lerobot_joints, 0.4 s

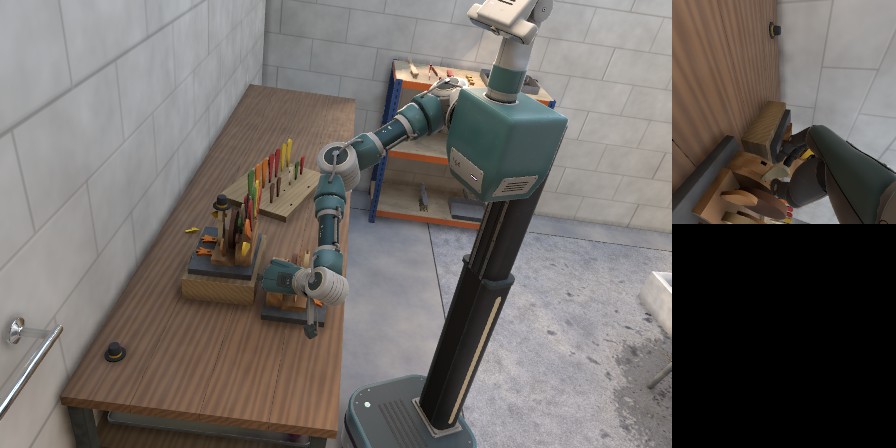R joints 65 -3 -106 60 33 -115 75, 527 -40 128, -29 -74 -60, 92 -39 4, 22, tips 15 28 125, 24 65 126, 7 66 125, -10 41 65, -21 39 58. Torso joints 861. Base. Camera 859 897 960, -37 -75 -54, -92 36 13
{"j1.pos": 64.7, "j2.pos": -3.0, "j3.pos": -106.1, "j4.pos": 60.2, "j5.pos": 33.3, "j6.pos": -114.9, "j7.pos": 75.1, "grip.pos": 23, "thumb_x.pos": 15.0, "thumb_y.pos": 28.0, "thumb_z.pos": 124.7, "index_x.pos": 23.5, "index_y.pos": 65.1, "index_z.pos": 125.6, "middle_x.pos": 6.5, "middle_y.pos": 65.7, "middle_z.pos": 125.2, "ring_x.pos": -9.7, "ring_y.pos": 40.5, "ring_z.pos": 64.9, "little_x.pos": -21.3, "little_y.pos": 38.9, "little_z.pos": 58.3, "t1.pos": 861.1, "forward.pos": 0.0, "left.pos": 0.0, "turn_left.pos": 0.0}

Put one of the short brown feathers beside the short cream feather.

{"j1.pos": 66.7, "j2.pos": -5.5, "j3.pos": -106.7, "j4.pos": 58.4, "j5.pos": 35.7, "j6.pos": -115.4, "j7.pos": 74.5, "grip.pos": 27, "thumb_x.pos": 15.0, "thumb_y.pos": 26.0, "thumb_z.pos": 124.7, "index_x.pos": 23.5, "index_y.pos": 67.1, "index_z.pos": 125.6, "middle_x.pos": 6.5, "middle_y.pos": 67.7, "middle_z.pos": 125.2, "ring_x.pos": -9.7, "ring_y.pos": 40.5, "ring_z.pos": 66.4, "little_x.pos": -20.9, "little_y.pos": 39.3, "little_z.pos": 59.5, "t1.pos": 860.4, "forward.pos": 0.1, "left.pos": 0.0, "turn_left.pos": 0.0}
